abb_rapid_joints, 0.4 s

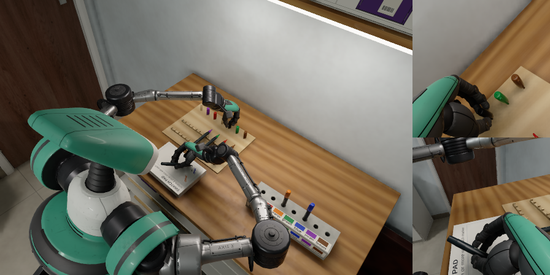R joints 111 44 -97 110 140 -47 -8, 401 42 69, -64 32 -70, 41 91 4, 8, tips 15 34 124, 24 57 125, 6 57 125, -10 42 56, -22 41 51. L joints 108 25 -86 74 63 -66 44, 718 59 40, 0 1 -100, -99 16 0, 11, tips 15 -34 125, 24 -60 126, 6 -60 126, -10 -40 66, -22 -39 59. Torso joints 104. Base. Camera -3 -497 970, 48 46 -75, 71 -71 2
T_ROB_R: MoveAbsJ [111.1,44.4,-97.3,110.3,140.3,-47.4,-8.3], vmax, fine, tool0;
T_ROB_R: g_MoveTo 8.1;
T_ROB_R: Set_thumb [15.5,33.6,123.6];
T_ROB_R: Set_index [24.0,56.9,125.4];
T_ROB_R: Set_middle [6.2,56.6,124.8];
T_ROB_R: Set_ring [-10.4,42.3,55.8];
T_ROB_R: Set_little [-21.9,41.3,50.9];
T_ROB_L: MoveAbsJ [108.1,24.9,-85.8,74.0,62.8,-65.7,44.4], vmax, fine, tool0;
T_ROB_L: g_MoveTo 11.4;
T_ROB_L: Set_thumb [15.2,-33.7,124.8];
T_ROB_L: Set_index [23.6,-60.4,125.8];
T_ROB_L: Set_middle [6.1,-60.0,125.5];
T_ROB_L: Set_ring [-10.1,-40.2,66.1];
T_ROB_L: Set_little [-21.7,-39.1,59.2];
Set_torso [103.8];
Set_base [0.0,0.0,0.0];

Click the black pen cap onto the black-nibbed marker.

T_ROB_R: MoveAbsJ [111.6,48.9,-98.4,116.4,139.2,-45.7,-7.4], vmax, fine, tool0;
T_ROB_R: g_MoveTo 0.0;
T_ROB_R: Set_thumb [16.0,47.6,119.3];
T_ROB_R: Set_index [22.6,50.3,123.0];
T_ROB_R: Set_middle [6.0,50.0,121.4];
T_ROB_R: Set_ring [-10.6,42.6,55.5];
T_ROB_R: Set_little [-21.5,41.3,50.8];
T_ROB_L: MoveAbsJ [107.9,24.8,-85.8,73.8,62.8,-65.5,44.3], vmax, fine, tool0;
T_ROB_L: g_MoveTo 0.0;
T_ROB_L: Set_thumb [16.1,-43.6,122.2];
T_ROB_L: Set_index [22.9,-54.9,124.2];
T_ROB_L: Set_middle [6.1,-55.3,124.2];
T_ROB_L: Set_ring [-10.1,-40.2,64.1];
T_ROB_L: Set_little [-20.7,-39.1,58.2];
Set_torso [104.8];
Set_base [0.0,-0.1,0.0];
